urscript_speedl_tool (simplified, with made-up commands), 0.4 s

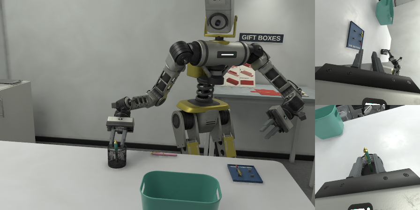R -149 431 1045, -5 57 -82, -100 0 6, 33. L 460 380 1085, -73 51 -46, -61 -79 10, 26. Base. Camera 528, 1 25 97, 100 -3 0

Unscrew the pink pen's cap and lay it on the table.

right: speedl(in_tool([0.000, 0.000, -0.013, 0.00, 0.00, 0.00]), a=5)
right: rq_move(176)
left: speedl(in_tool([0.000, 0.000, 0.000, 0.00, 0.00, 0.00]), a=5)
left: rq_move(195)
set_base([0.000, 0.000, 0.000])
